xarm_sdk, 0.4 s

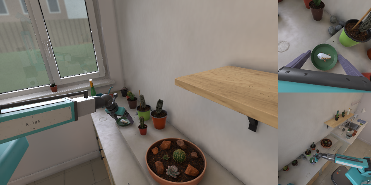R 627 458 21, 36 41 -84, 75 -66 0, 120. Camera 525 -492 606, 22 90 -37, 96 -27 -8
arm.set_servo_cartesian([627.0, 458.4, 21.0, 179.9, -32.9, 48.5])
arm.set_gripper_position(797)

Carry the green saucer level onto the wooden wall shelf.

arm.set_servo_cartesian([627.0, 458.5, 19.8, 179.9, -32.8, 48.5])
arm.set_gripper_position(768)
